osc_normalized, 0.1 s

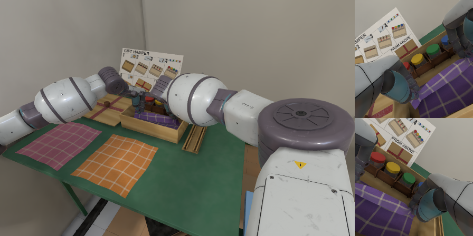R 963 18 870, 7 -1 -100, 99 -9 7, 0, tips 20 58 150, 30 69 154, 6 65 152. L 965 202 872, 6 -1 -100, -99 9 -6, 0, tips 20 -49 154, 30 -64 155, 6 -62 155. Base. Camera 312 -190 1376, 77 22 -60, 29 -96 1

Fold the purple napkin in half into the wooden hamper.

[0.026, -0.006, 0.027, 0.000, 0.000, 0.000, 1.00, 0.000, 0.000, 0.000, 0.000, 0.000, 0.000, 0.000, 0.000, 0.000, 0.029, -0.004, 0.028, 0.000, 0.000, 0.000, 1.00, 0.000, 0.000, 0.000, 0.000, 0.000, 0.000, 0.000, 0.000, 0.000, 0.000, 0.000, 0.000]
